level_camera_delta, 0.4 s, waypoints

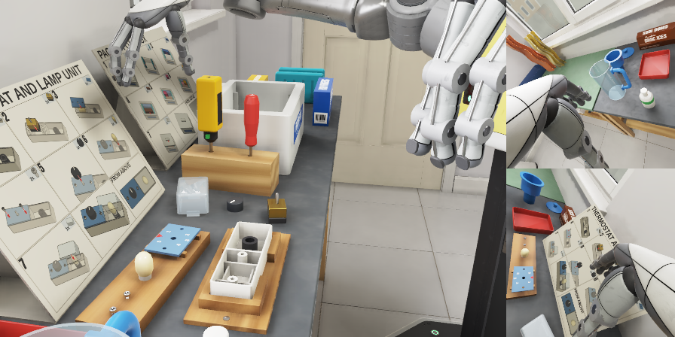R -159 178 863, 0 100 0, -83 0 -56, 104, tips 9 -10 133, 25 112 135, 7 113 135, -11 113 131. L 162 103 338, 0 100 0, 83 0 56, 104, tips 9 10 133, 25 -112 135, 6 -113 135, -11 -113 131. Base. Camera 443, 0 38 93, 100 0 0

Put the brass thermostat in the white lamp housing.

R502499499500500500500 L502500499500500500500 B501496508
